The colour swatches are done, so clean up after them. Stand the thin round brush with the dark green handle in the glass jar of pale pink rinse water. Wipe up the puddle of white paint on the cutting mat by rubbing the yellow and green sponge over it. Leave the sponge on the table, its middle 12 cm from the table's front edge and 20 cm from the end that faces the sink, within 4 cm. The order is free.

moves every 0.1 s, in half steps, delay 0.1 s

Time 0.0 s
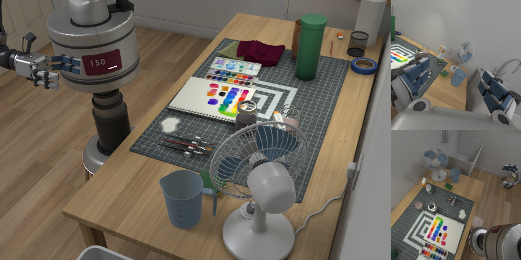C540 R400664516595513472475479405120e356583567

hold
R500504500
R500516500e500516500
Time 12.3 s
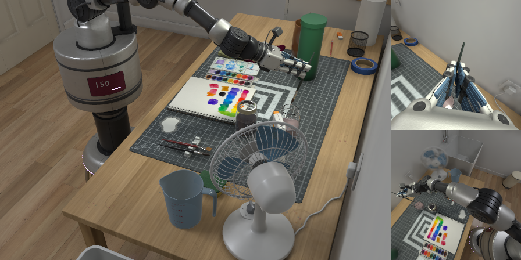C540 R582685546589545508509500400006e461629585

R496542499
R493556498
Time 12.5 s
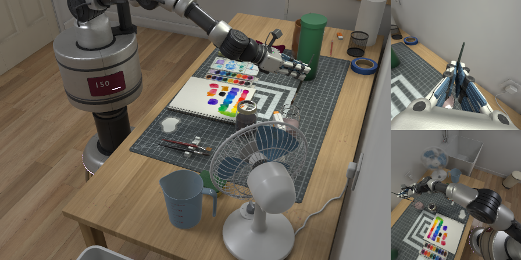C540 R582689546589545508509500400006e461630584

R491566498
R489570499
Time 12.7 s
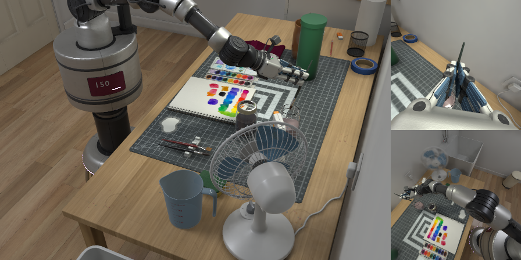C540 R581696546589545508509500400006e462633583

R489570499
R489570499
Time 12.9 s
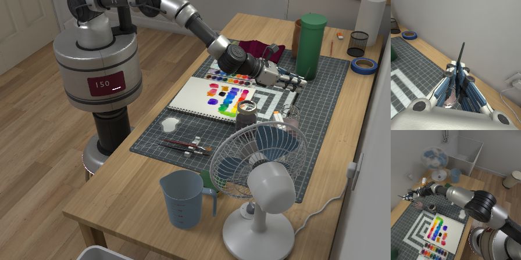C540 R580703546589545508509500400006e462637583

R491568498
R493562498
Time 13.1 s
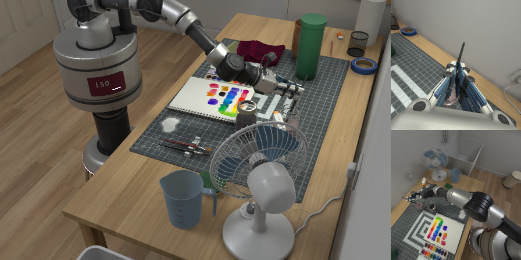C540 R579710546589545508509500400006e463641582

R493552498
R494540500
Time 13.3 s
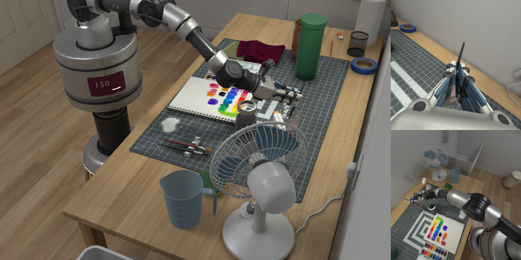C540 R578716545589545508509500400006e463645581

R496526499
R498514501500502500515
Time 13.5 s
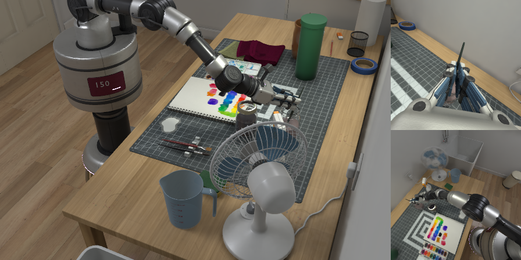C540 R578719546589545508509500400006e463647581

R500504500
hold
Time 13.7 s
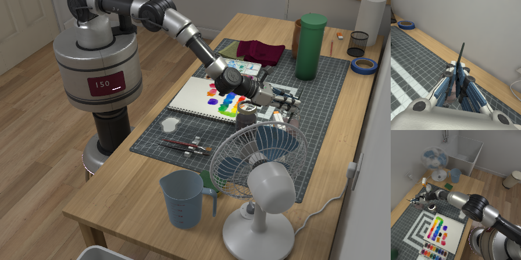C540 R578719545589545507508500400013e463647581

hold
hold
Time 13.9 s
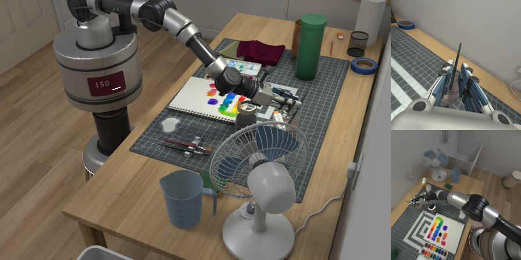C540 R578719546589545507508500400021e464647581

hold
R494494500
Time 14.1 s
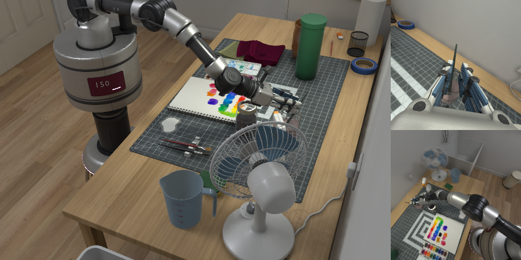C540 R578719546589545507508500400021e464647581

R485484498
R474468497501498502500
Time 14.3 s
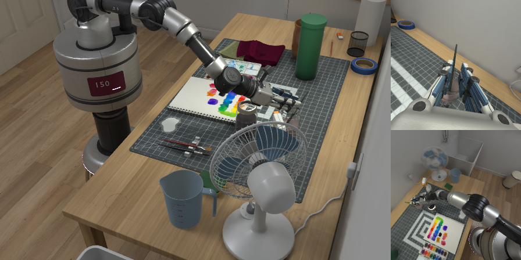C540 R576718545589545507508500400021e463645581

R462458496501498502540
R445460494504500507540
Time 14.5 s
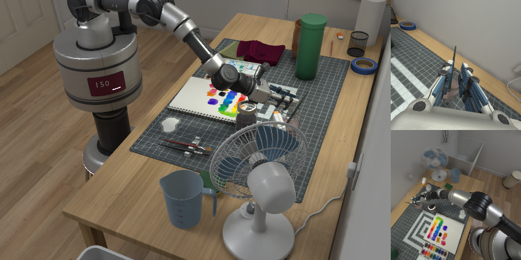C540 R573714545589546508509500400023e461638580

R427468489509502512540
R412486480513504519540
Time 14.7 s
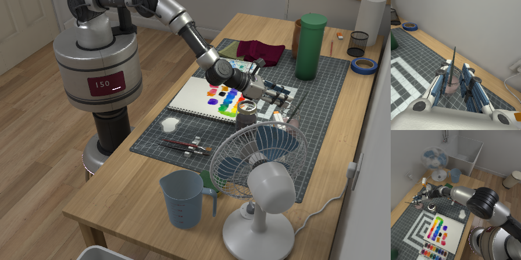C540 R565710544587549508508503400037e458630579

R402506473517506526540
R395518462520510530540
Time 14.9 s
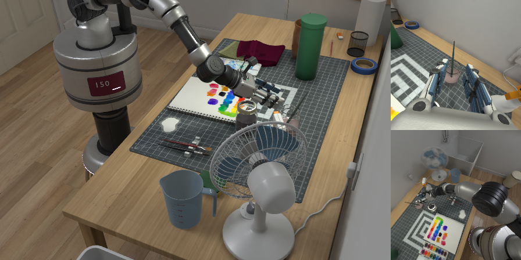C540 R556710541583556509505509401054e454624578

R391524455521514532532
R391526448519516532500
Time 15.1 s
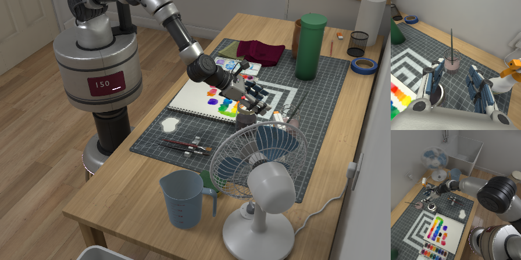C540 R544713537577563510499517401072e449620575

R396526443515516531500
R398526436512518530500
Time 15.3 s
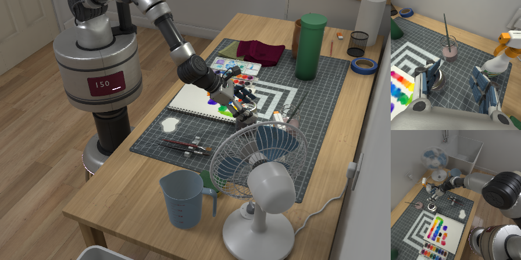C540 R534715531570571509491522403086e445619573

R399526432510522530500
R402528427508522529500
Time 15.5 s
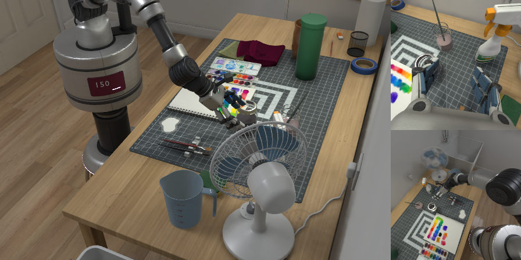C540 R523718524563577507481524405086e442618570

R407530423505522528500
R414534417501524529500
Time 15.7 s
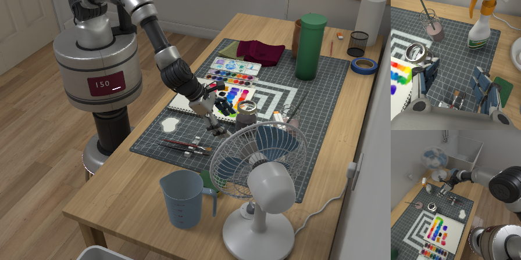C540 R514720517556582504472524407086e439619567

R420538412499526527500
R436544409494524524500
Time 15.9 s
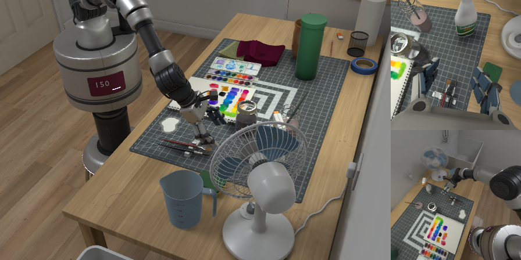C540 R505724508549587500462521410086e437621564

R448552406492524523500
R469554413489522522500
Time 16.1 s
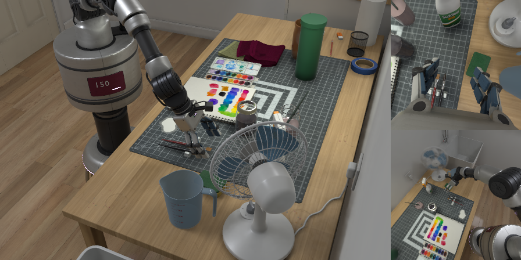C540 R500729498541591494453515413086e436627561

R486550425488518516500
R500540446489512511500
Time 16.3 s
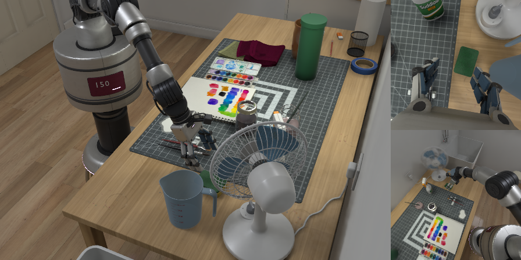C540 R498734490535593489447509416086e437635559

R505526465489506507500
R506514484
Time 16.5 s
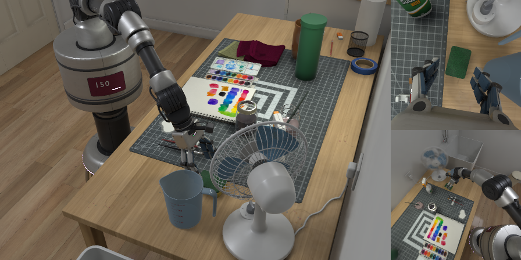C540 R498737487532593485445505417086e438640558

hold
hold
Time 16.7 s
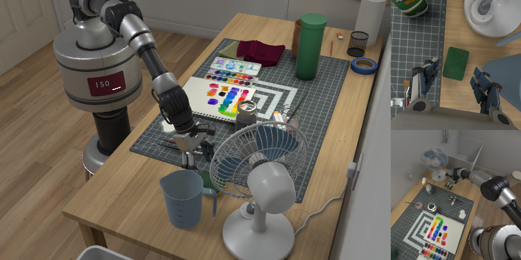C540 R499738486532593484445504417086e438641558

R500500500
hold
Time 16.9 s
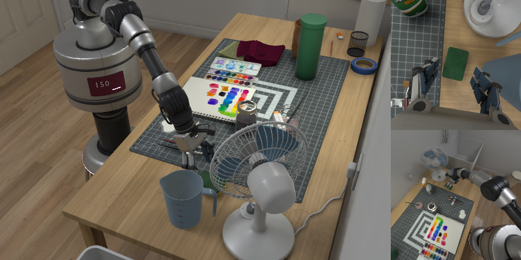C540 R499738486532593483445504417086e439641558

R501504498
R503510497
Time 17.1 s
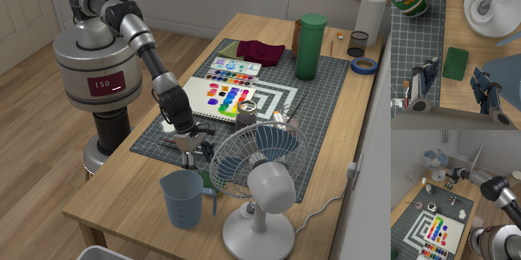C540 R499738486532593483445504417086e439641558

R505520497
R511532495500502500500
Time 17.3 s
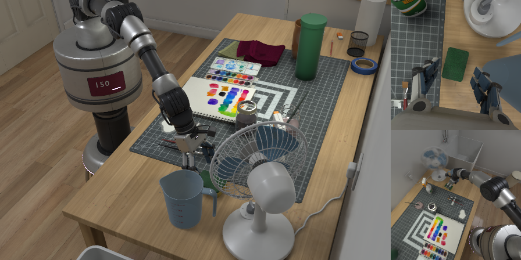C540 R499740485532593483445504417086e439644558

R513540494
R514542492
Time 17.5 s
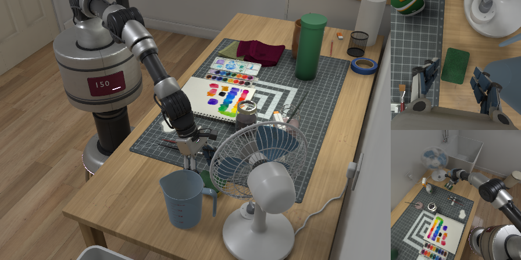C540 R501744485532593483444504417086e440649558

R511536493500500500460
R509526495500500500460
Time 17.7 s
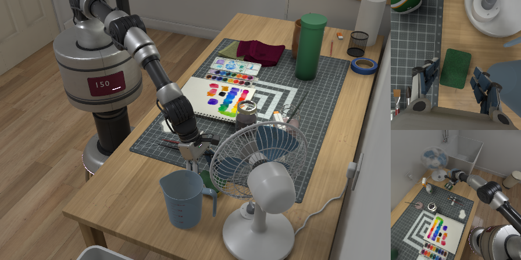C540 R502748484531593483444504417086e440655558

R505516497499500498460
R503506497499500498463
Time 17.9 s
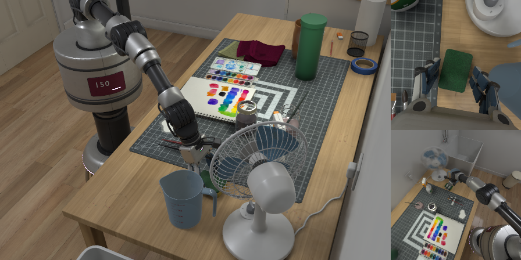C540 R503749484532593484444504417074e440659558

hold
R500500500
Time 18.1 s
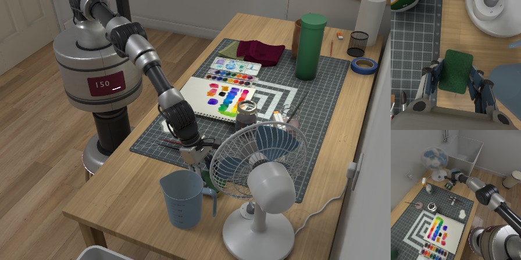C540 R503749484532593483444505417059e440659558

hold
hold
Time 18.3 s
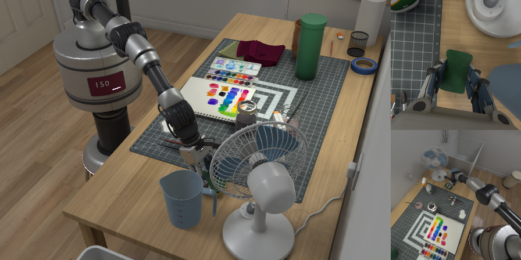C540 R503749484532593483444505417047e440659558

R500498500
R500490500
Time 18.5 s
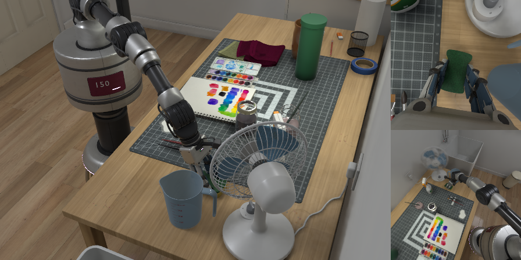C540 R503749484532593483444505417047e440658558

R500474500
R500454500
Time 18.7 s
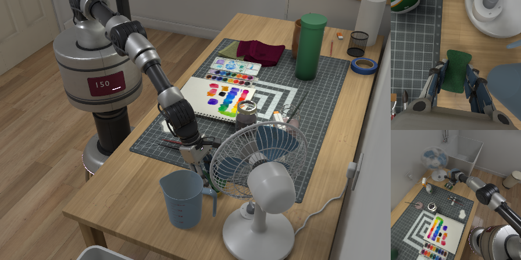C540 R503747484532593483444505417046e440656558

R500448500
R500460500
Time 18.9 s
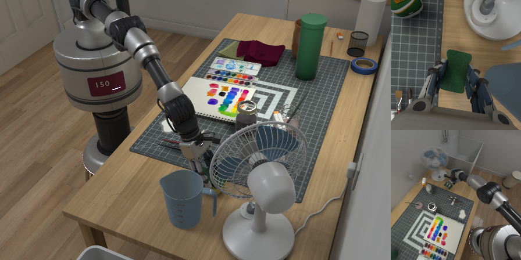C540 R503741484532593483444504417052e440651558

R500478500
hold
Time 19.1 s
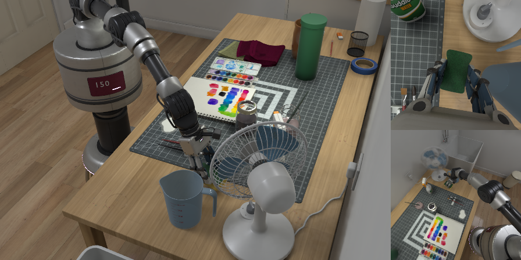C540 R503739484532593483444504417053e440649558

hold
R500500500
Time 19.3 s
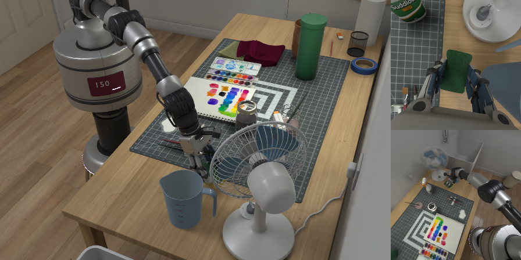C540 R503738484532593483444504417053e440649558

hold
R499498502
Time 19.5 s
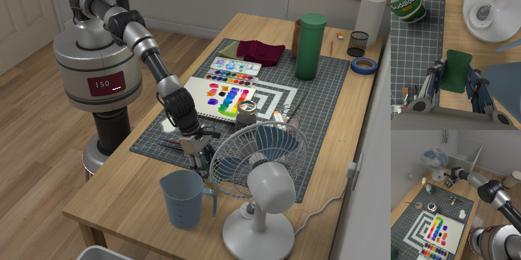C540 R503738484532593483444505417053e440648558

R495494514505498497500
R489486530510496491500
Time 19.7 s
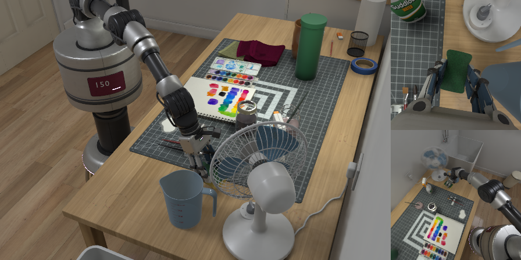C540 R502738485533593485445506417046e440647558

R479478553516492483500
R473470576521490478500
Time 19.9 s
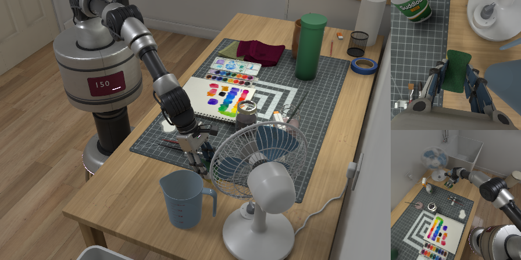C540 R501736490538592490447513416046e437640558

R469472591520492474500
R466474596518496473500
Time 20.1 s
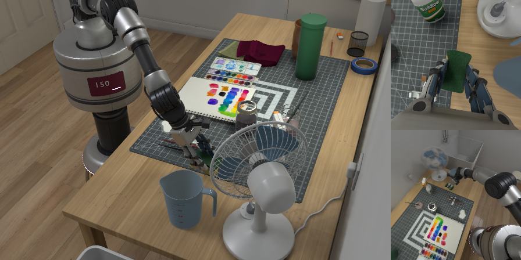C540 R497733499547588498451524416046e434630559

R465480601514500476500
R462484599511504478500
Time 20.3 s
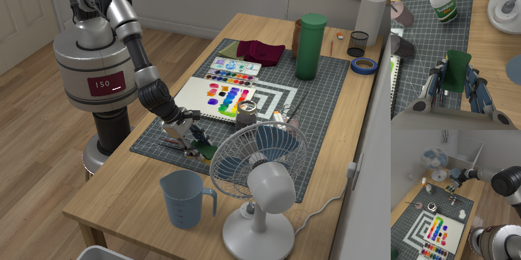C540 R494730509555584502454532417046e430621560

R463490601507506481500
R463496601503508487500
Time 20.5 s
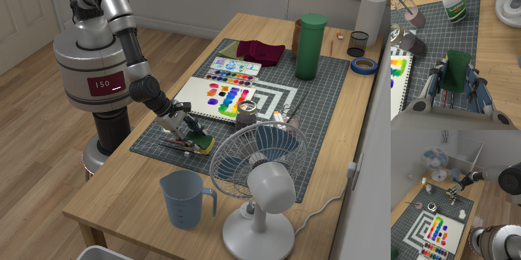C540 R490729519560580502454537419046e427614563

R462502599500506494500
R464506599496506499500
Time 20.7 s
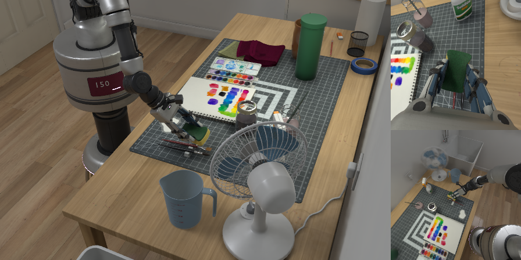C540 R486729529563578500453538420046e426609566

R464512599493504506500
R462516599490502511500
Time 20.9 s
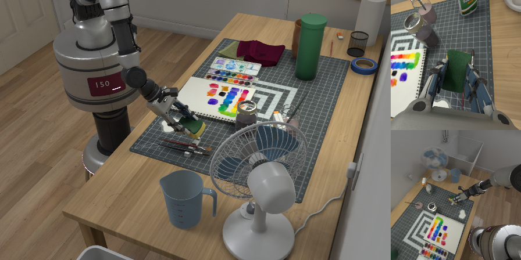C540 R482730539562579496450535421046e427604570

R464522599490496515500
R463526595489492520500
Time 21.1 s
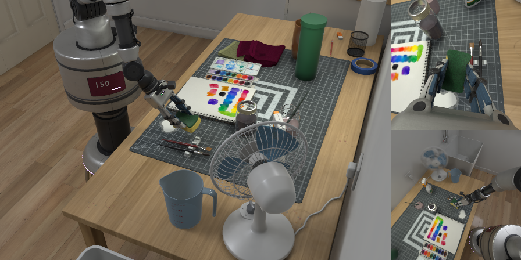C540 R478732549558581493449529419046e429601573

R463532595488488524500
R465536592487486528500
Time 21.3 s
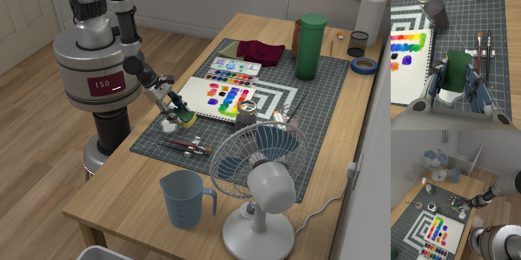C540 R474735559551585491450522416046e432600577

R467540585487482528500
R469544577489480528500
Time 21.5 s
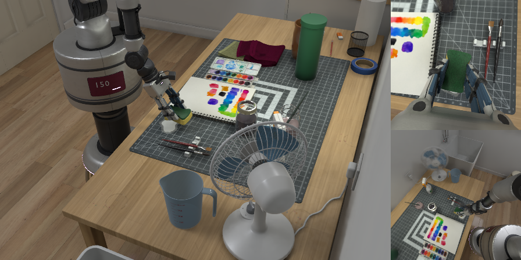C540 R471739568543590490454512412046e438600581

R479542551493484520500
R487540530495490514500
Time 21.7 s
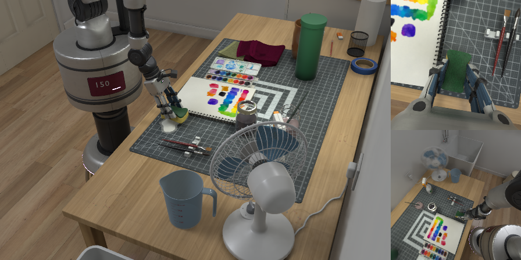C540 R468744574536593490459506409046e442602584

R495530512
R497520503
